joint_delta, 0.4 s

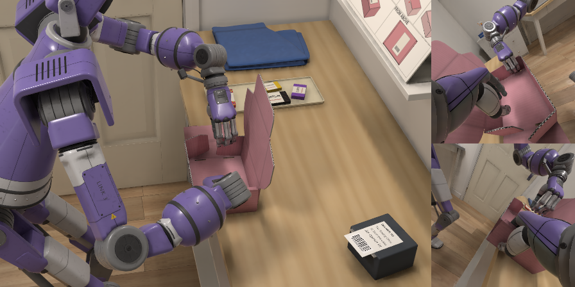R joints 38 38 -26 104 81 -76 -67, 382 -117 777, -1 16 -99, -5 99 16, 3, tips 16 43 122, 20 62 125, 4 61 124, -13 60 121. L joints 65 44 -50 109 80 -65 -37, 436 71 855, 1 -8 -100, -13 99 -8, 23, tips 15 -29 124, 21 -66 125, 4 -66 125, -13 -67 122. Torso joints 425. Base. Camera 143 -1427 2023, 15 78 -61, 98 -18 0

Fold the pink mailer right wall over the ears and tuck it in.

R500500500500499501501497t502529484i500479491m500494497r501495498 L505538506478538461442501t500501500i500500500m500500500 B500500500
